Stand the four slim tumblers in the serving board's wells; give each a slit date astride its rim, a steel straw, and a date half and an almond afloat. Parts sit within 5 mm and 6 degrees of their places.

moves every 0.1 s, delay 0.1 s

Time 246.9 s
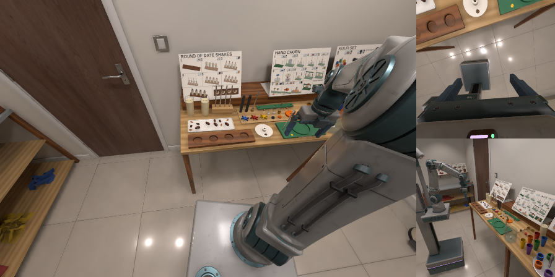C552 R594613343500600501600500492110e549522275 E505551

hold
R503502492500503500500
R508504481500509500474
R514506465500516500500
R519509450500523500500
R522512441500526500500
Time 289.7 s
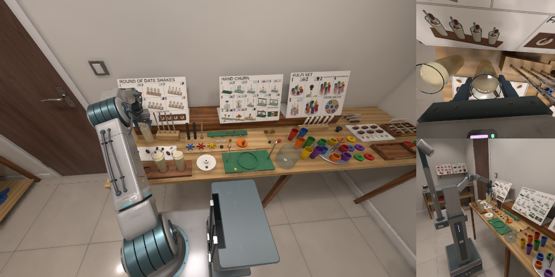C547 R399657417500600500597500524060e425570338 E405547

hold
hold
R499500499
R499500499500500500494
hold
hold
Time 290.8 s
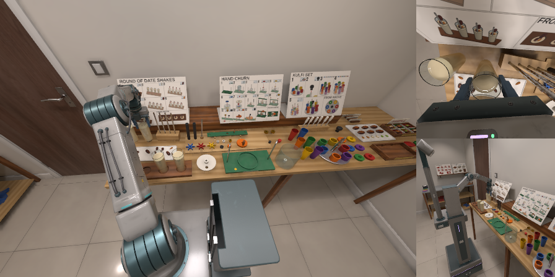C547 R399651414500600500597500524059e426565335 E405547

R511491445
R512497442
R512497442
R512497441
R511498442
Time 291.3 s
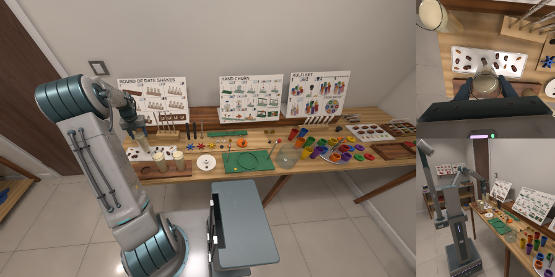C547 R405646386500600501597500524059e431543315 E405547

R510498446
R509498452
R507498464
R505499476
R502499489
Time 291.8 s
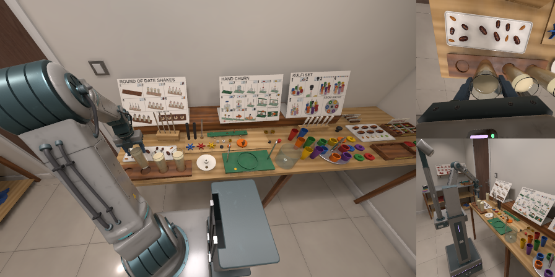C547 R410646360500600500597500524059e437532298 E405547

hold
hold
hold
R500505500
R500511500
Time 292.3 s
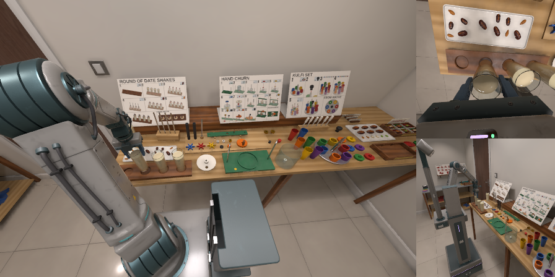C547 R410646357500600500597500524059e438531296 E405547

R500514500
R499512500
R499509500
R500506500
R501504500
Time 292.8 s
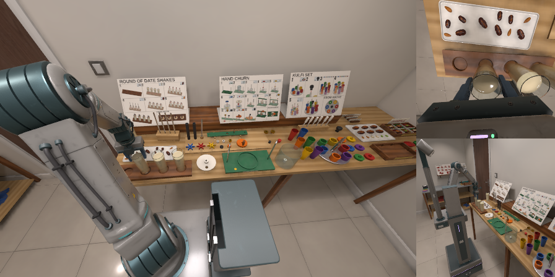C547 R410653357500600500597500524059e435533299 E405547

R500503499
R500502499
R500501499500500500519
hold
R501500500
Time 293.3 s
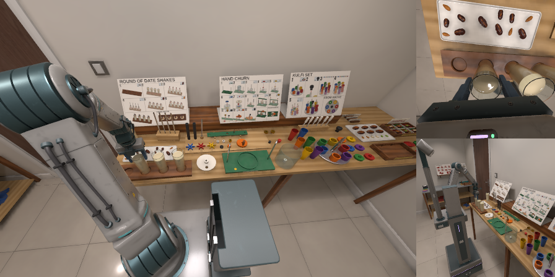C547 R410655357500600500597500524062e435534300 E405547

hold
hold
R500500500
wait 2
R500486500
R498473503
